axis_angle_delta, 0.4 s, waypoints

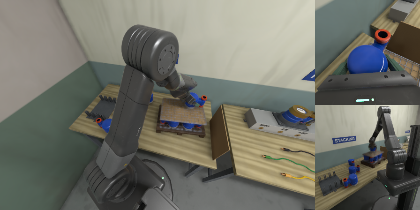R -10 -638 198, -32 -63 -71, -90 44 1, 101. Base. Head -53 49. Camera -124 -65 751, 39 -52 -76, -80 -60 0

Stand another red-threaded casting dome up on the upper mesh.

position: 1.9 3.1 5.8
base: 0.0 0.0 0.0
